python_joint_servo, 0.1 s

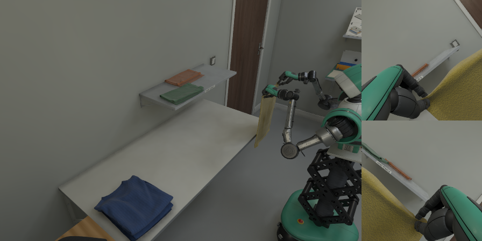R joints 49 36 -19 132 26 -79 32, 530 -139 390, 64 14 -76, 74 17 65, 0, tips 12 33 124, 17 48 125, 6 45 63, -10 43 56, -22 42 51. L joints 49 31 -20 132 24 -80 29, 530 118 390, 63 -16 -76, -73 19 -65, 0, tips 16 -36 125, 17 -50 125, 6 -45 63, -10 -43 56, -22 -42 51. Torso joints 261. Base. Camera -34 1668 1170, 55 -65 -53, -77 -63 -2
right.servo_j([0.850, 0.633, -0.336, 2.311, 0.450, -1.377, 0.566])
right.gripper.move(0.000)
right.move_thumb(0.012, 0.033, 0.124)
right.move_index(0.017, 0.048, 0.125)
right.move_middle(0.006, 0.045, 0.063)
right.move_ring(-0.010, 0.043, 0.056)
right.move_little(-0.022, 0.042, 0.051)
left.servo_j([0.848, 0.534, -0.343, 2.301, 0.412, -1.397, 0.510])
left.gripper.move(0.000)
left.move_thumb(0.016, -0.036, 0.125)
left.move_index(0.017, -0.050, 0.125)
left.move_middle(0.006, -0.045, 0.063)
left.move_ring(-0.010, -0.043, 0.056)
left.move_little(-0.022, -0.042, 0.051)
torso.move(0.261)
base.move(0.000, 0.000, 0.000)

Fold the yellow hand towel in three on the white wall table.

right.servo_j([0.850, 0.634, -0.335, 2.311, 0.450, -1.377, 0.565])
right.move_thumb(0.018, 0.059, 0.114)
right.move_index(0.022, 0.023, 0.111)
right.move_middle(0.006, 0.045, 0.062)
right.move_little(-0.021, 0.041, 0.052)
left.servo_j([0.847, 0.535, -0.342, 2.301, 0.414, -1.397, 0.509])
left.move_thumb(0.018, -0.062, 0.113)
left.move_index(0.022, -0.024, 0.111)
left.move_middle(0.007, -0.045, 0.063)
